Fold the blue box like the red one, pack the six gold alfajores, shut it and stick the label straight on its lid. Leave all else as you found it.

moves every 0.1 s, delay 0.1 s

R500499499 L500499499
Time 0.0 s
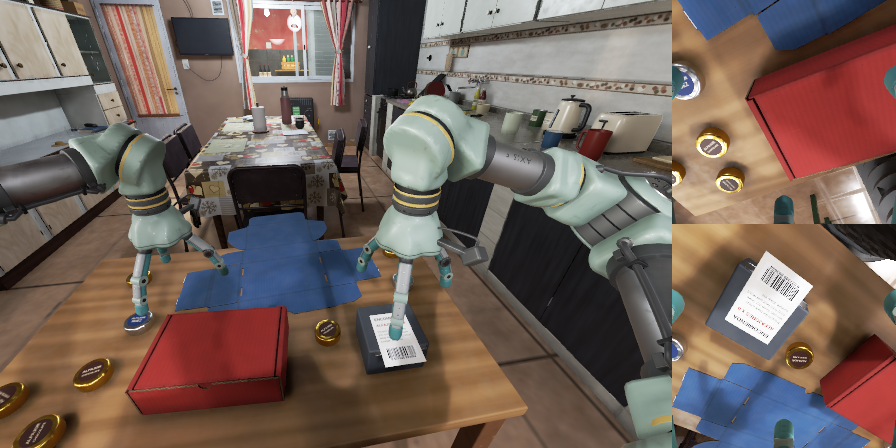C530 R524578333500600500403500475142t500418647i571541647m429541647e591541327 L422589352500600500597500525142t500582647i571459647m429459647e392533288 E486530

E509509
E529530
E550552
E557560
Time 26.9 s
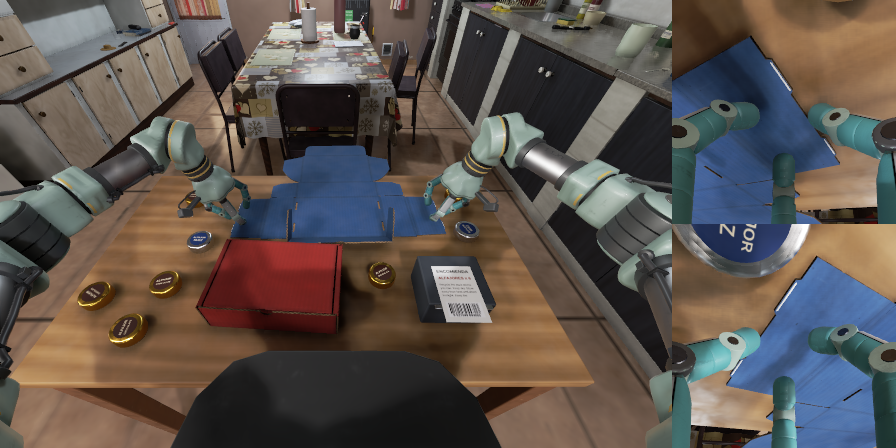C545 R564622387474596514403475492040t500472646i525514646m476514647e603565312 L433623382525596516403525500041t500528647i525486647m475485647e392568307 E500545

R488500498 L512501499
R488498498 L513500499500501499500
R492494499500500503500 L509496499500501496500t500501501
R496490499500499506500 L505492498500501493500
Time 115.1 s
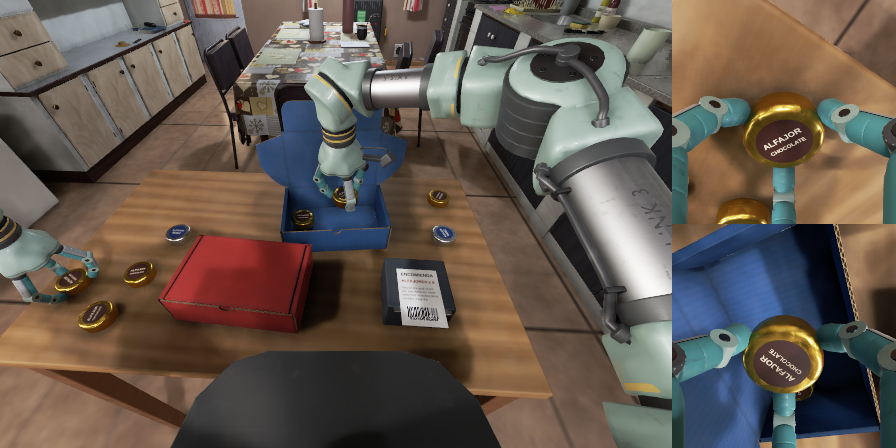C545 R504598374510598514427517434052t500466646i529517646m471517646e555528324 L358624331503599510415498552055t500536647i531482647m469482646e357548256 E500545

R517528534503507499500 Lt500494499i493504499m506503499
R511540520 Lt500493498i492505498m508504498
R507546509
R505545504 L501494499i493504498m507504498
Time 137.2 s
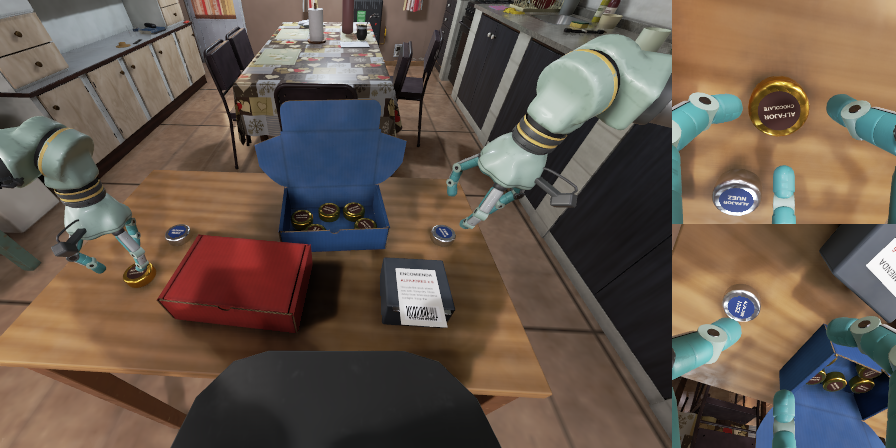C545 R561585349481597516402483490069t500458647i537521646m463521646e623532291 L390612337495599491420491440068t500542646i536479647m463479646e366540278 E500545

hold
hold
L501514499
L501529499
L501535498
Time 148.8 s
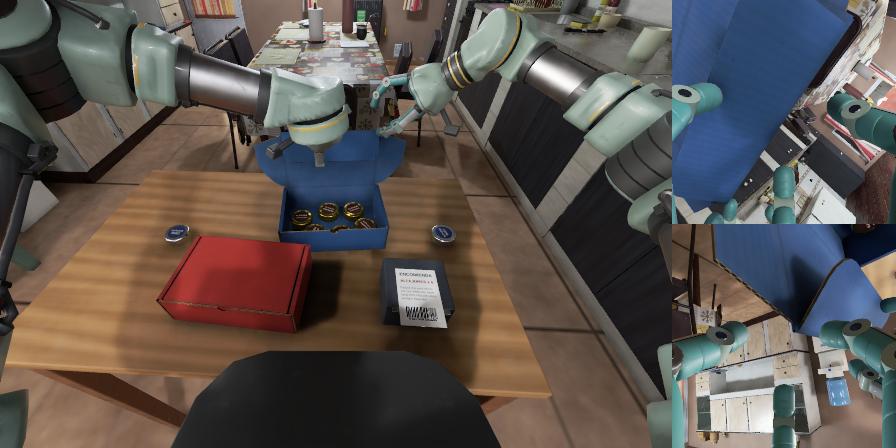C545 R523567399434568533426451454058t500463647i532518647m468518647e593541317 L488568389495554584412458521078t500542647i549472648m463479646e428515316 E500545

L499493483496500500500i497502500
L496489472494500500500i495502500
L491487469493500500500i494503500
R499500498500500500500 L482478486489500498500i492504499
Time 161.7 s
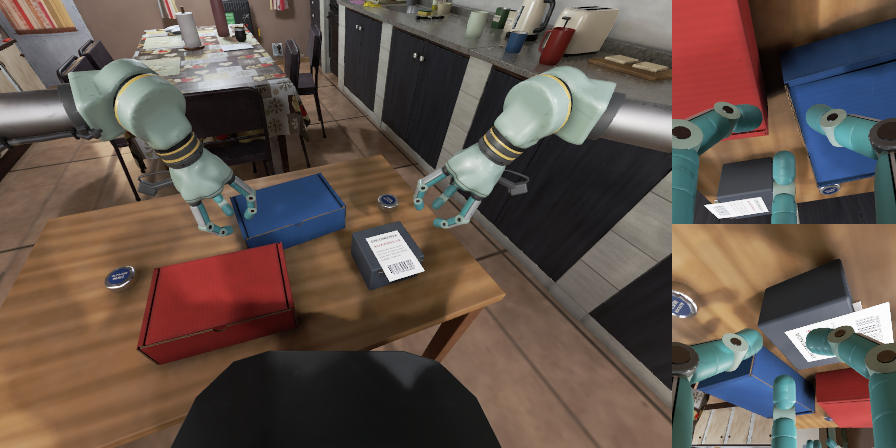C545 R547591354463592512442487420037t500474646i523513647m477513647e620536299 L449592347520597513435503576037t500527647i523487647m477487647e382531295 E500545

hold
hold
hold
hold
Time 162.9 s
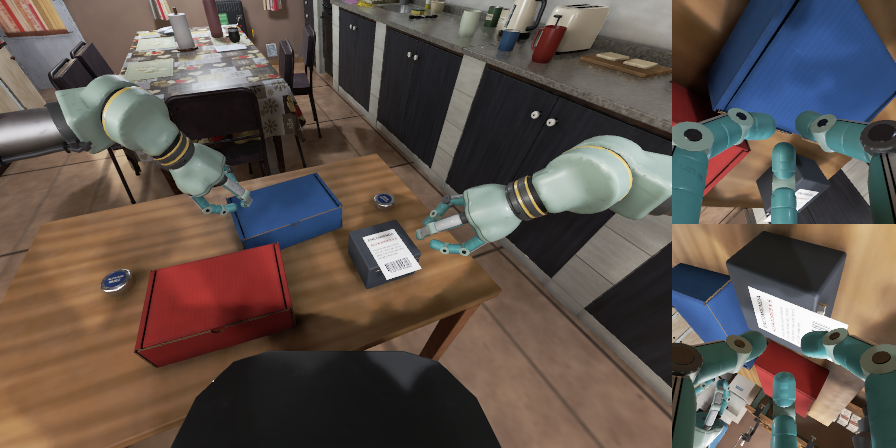C545 R541594337438573529489529405027t500478646i518511646m481511645e633547281 L447592361534589531492469595019t500519645i514492644m486492644e377537293 E500545

R488506459544473506500t500499501i501501501m498501501 L495502533534542507500t500498501i500500502m500500502
R489505461542476505500i501501501 L495502533535540508500e495519497
R490507466538479504500e509512470 L496502531534538507500t500502501i500499501m500499501e498519500
R491516476529485503500 L497501522525526505500t500503501i503498502m497498502
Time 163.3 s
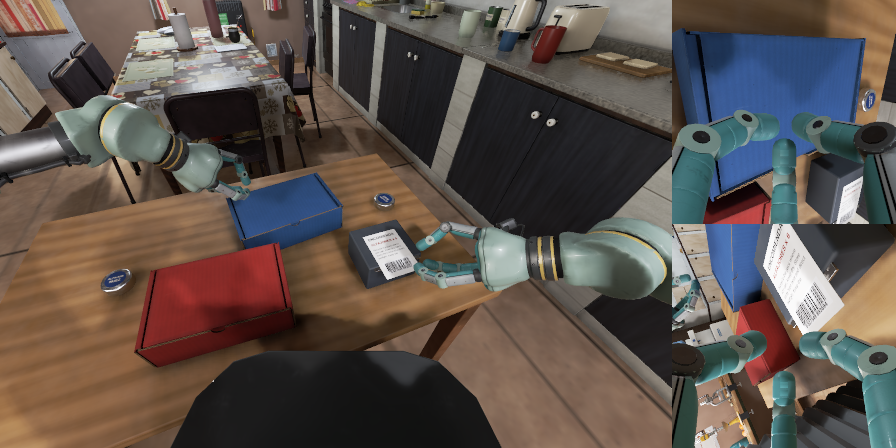C545 R537596324423550539513573433029t500477647i519511647m481511646e641555265 L445593373546576545539437567013t500516646i512493645m488493645e374544292 E500545

R493527486520490503500 Lt500501501m497498501
R494538496510494502500i501500500 L499499503i504498502
R496541502 Lm498499501
R497530503
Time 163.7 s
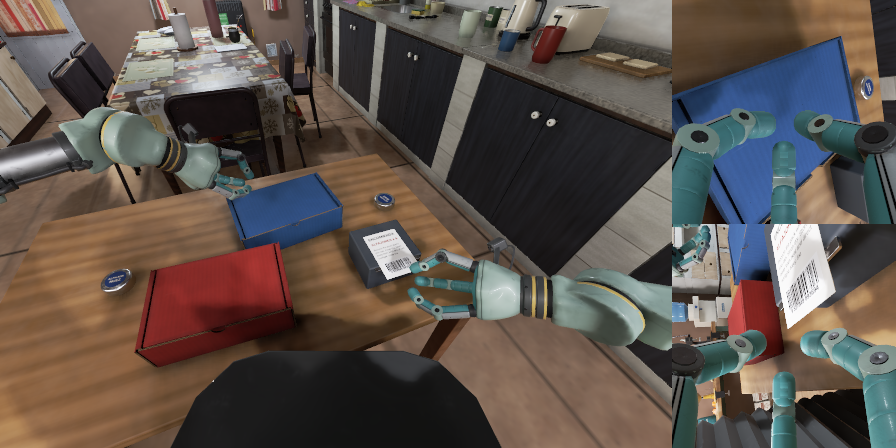C545 R535605320416538539518587453030t500477647i519511647m480512646e642560261 L445593378552570548551429548017t500517646i514492646m486492646e374547292 E500545

R498515502
hold
hold
hold
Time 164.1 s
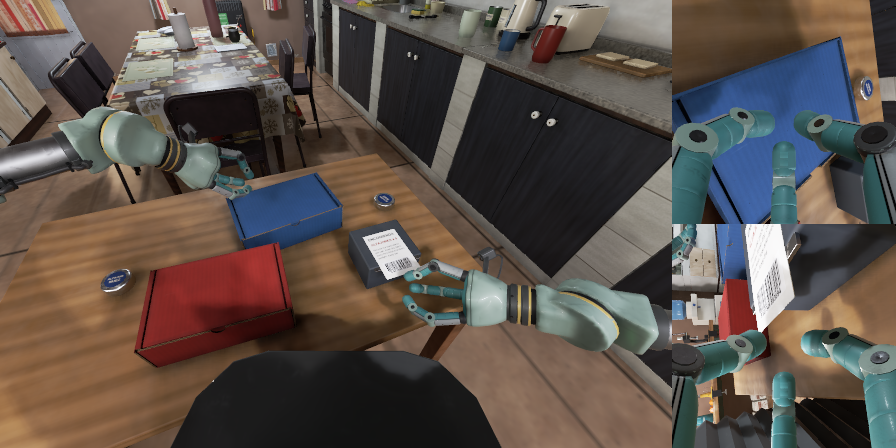C545 R534611321416538539518587453030t500477647i520511647m480512646e640564263 L445593378552570549551429548017t500517646i514492646m485492647e374547292 E500545

R496498508t500501500i499500500m501500501
R493498517t500503500i498499500m502499501
R492498520t500504498i495497498m504497498
R493498517t500504500i497498500m503498500
R495498511t500503499i496498498m504497498
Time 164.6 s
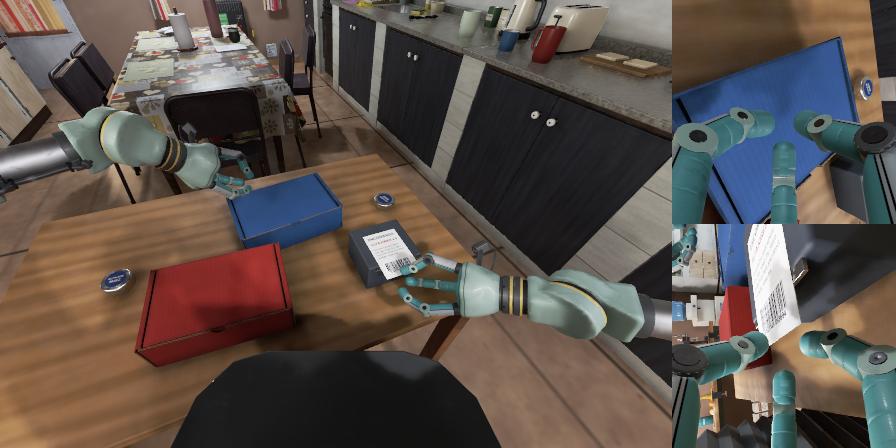C545 R533611325416538539518587453026t500479647i518510647m482511647e639565268 L445593378552570549551429548017t500517646i514492646m486492647e374547292 E500545

R496497508t500506498i493496497m508496497
Rt500504500i497498500m504498500
R499496502i499499502
Rt500501502i500500502m500500502
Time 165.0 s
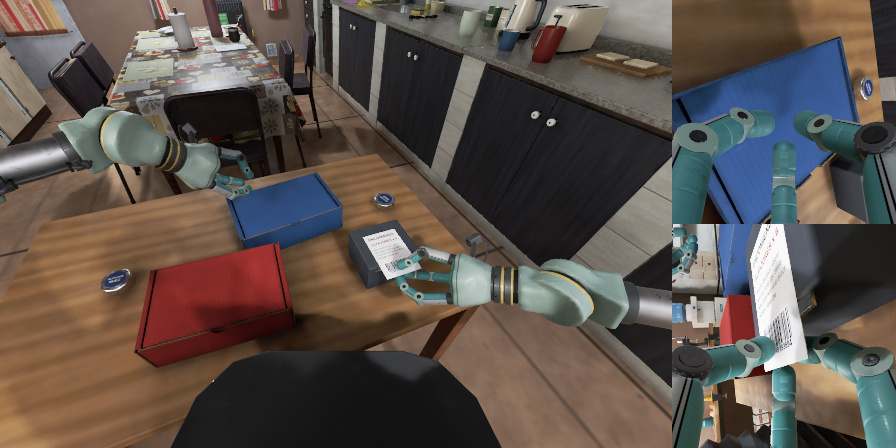C545 R531611329416538539518587453012t500485645i512507644m488507645e637565271 L445593378552570548551429548017t500517646i514492646m486492647e374547292 E500545

R499497499t500503501i497499501m502498501
R499497499t500504500i496498500m503498500
R499496499t500505500i496498500m504497500
Rt500500499i495497500m505497500
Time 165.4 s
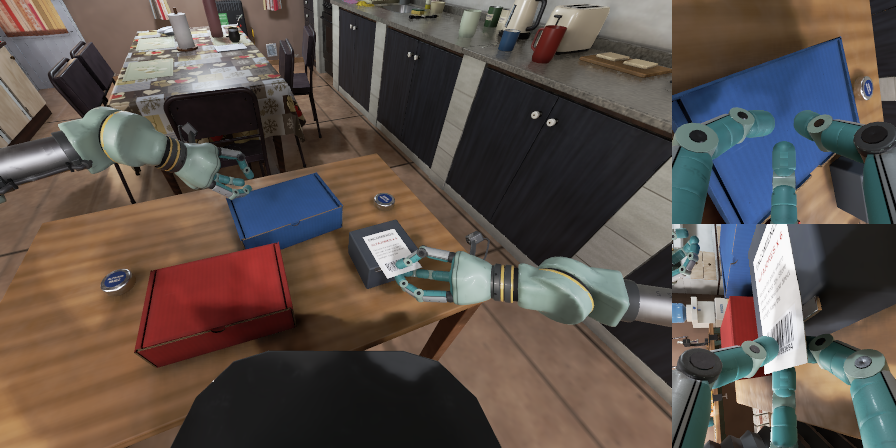C545 R531610329416538539518587453010t500487647i511506647m489507647e637564271 L445593378552570548551429548017t500517646i514492646m486492647e374547292 E500545

R499496499e499497503
R501494494t500499499i495497499m505496499e501496498
R502491490t500503499i497498498m504497498e504495493
R504488486t500508497i492495494m509495494e505494489
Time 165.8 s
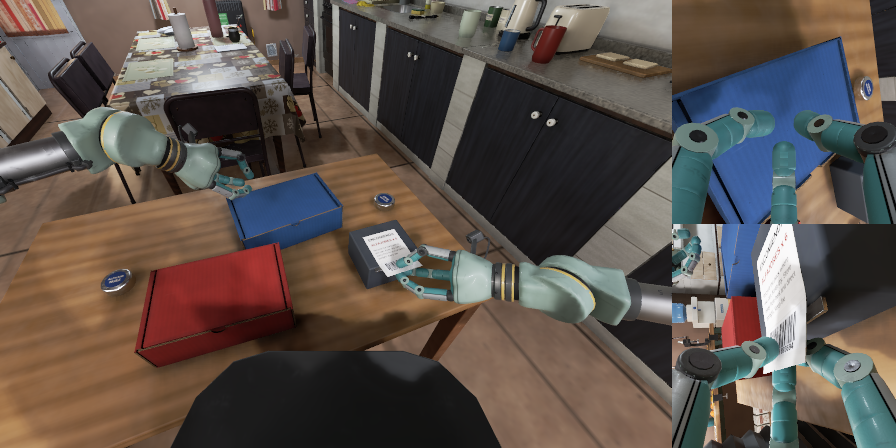C545 R531609329416538539518587453004t500487646i507504647m492504647e637564271 L445593378552570548551429548017t500517646i514492646m486492647e374547292 E500545

R504483485t500513494i486493490m515492490e506492487
R504474485t500513494i485492490m516491489e505485488
R502464489e506481489
R500452496t500507496i490495494m510494493e503478494
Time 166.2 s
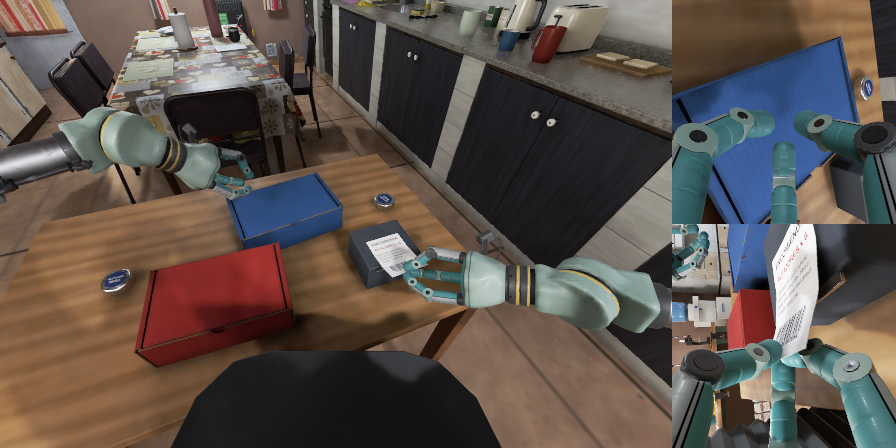C545 R533604325416538539518587453000t500491645i505502645m494503646e640561266 L445593378552570548551429548017t500517646i514492646m486492647e374547292 E500545

R495446503e500479502
R483450513e492482522
R470462524500498500500e483486544
R458479534500498500500t500507497e474493561
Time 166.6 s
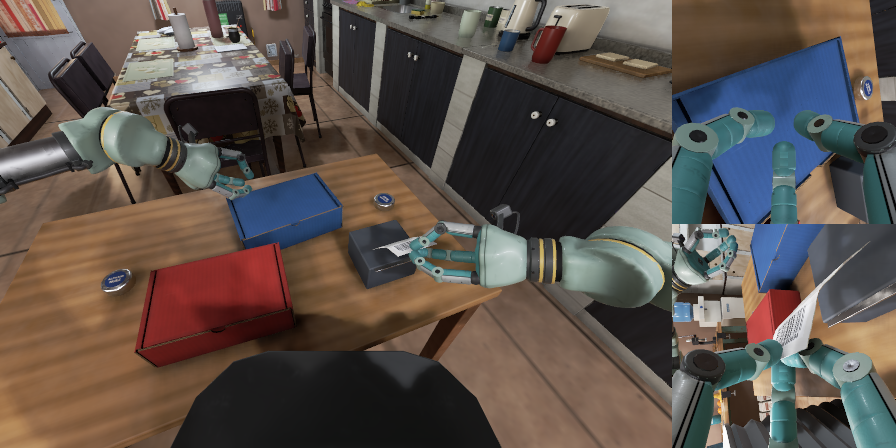C545 R532587325416538539518587453000t500490645i505502645m494503646e640553266 L445593378552570549551429548017t500517646i514492646m486492647e374547292 E500545

R450492540500497500500e465499569
R446500542500497500500e459505569
R446502542501497500500t500509496i488494493m512494493e455506564
R446503542501498500500t500510495i487493492m514493491e452505559
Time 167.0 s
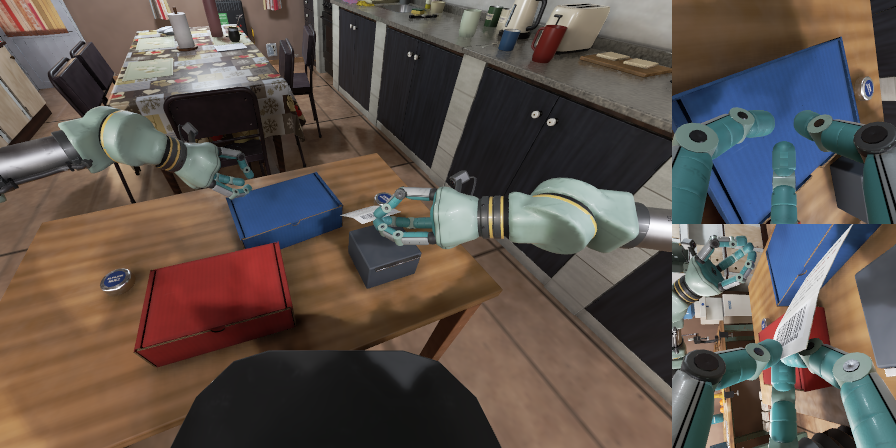C545 R516582338415539536520586454000t500490646i505502645m494503646e629551288 L445593378552571548551429549017t500517646i514492646m486492647e374547291 E500545

R447503541501498500500t500511494i485492490m515492490
R447503542500498500500
R447503542500497500500t500511494
R447503542e441489541 Le502502502
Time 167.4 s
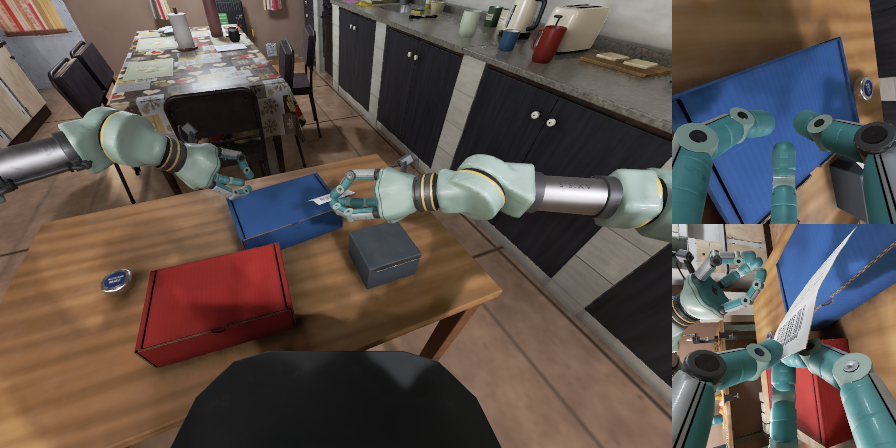C545 R496584353414539533522586454000t500491646i505502645m494503646e612552306 L445593378552570548551429548017t500517646i514492646m486492647e374547291 E500545

R447502542501498500500e439494536 Le502502503
R447503543501498500500
R450502540501497501500
R466502527
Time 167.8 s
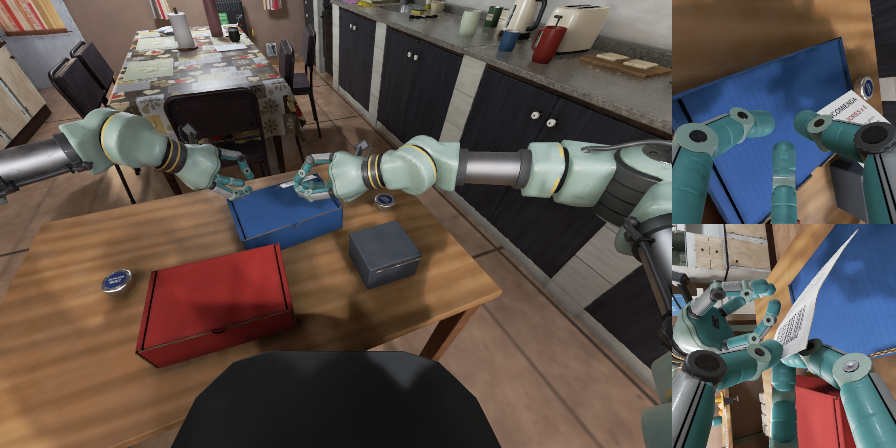C545 R477586368413539530523586455000t500491646i505502645m494503646e591551319 L445594378552570549551429548017t500517646i514492646m486492647e374548291 E500545

R484500512
hold
Rt500507497i490495494m511494494
hold
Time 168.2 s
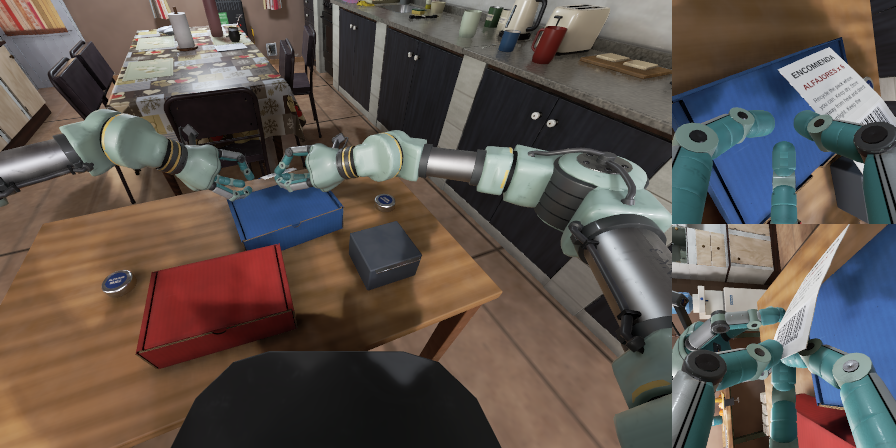C545 R468587375412538528524587456000t500491646i505502645m494503646e581557323 L445594377552570548551429548017t500517646i514492646m486492647e374548291 E500545

Rt500507496m511494493 L500499499
hold
hold
R502499498
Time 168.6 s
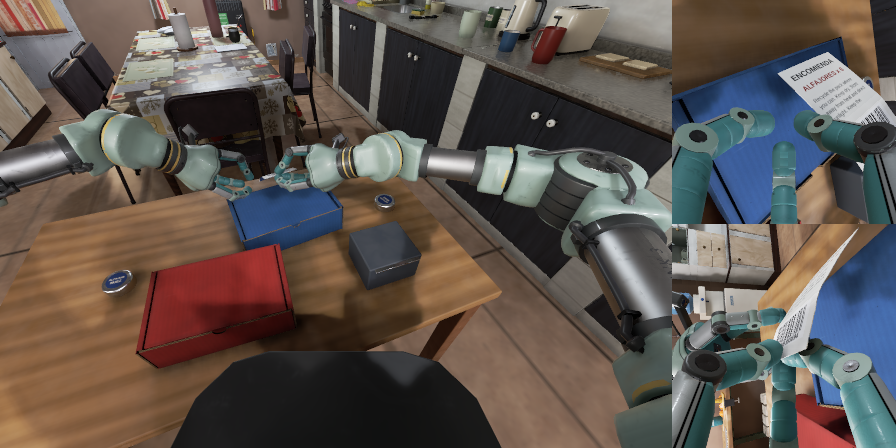C545 R468587375412538528523587456000t500491646i505502646m494503646e581556323 L445594378552570548551429548017t500517646i514492646m486492647e374548291 E500545

hold
hold
hold
R500507496
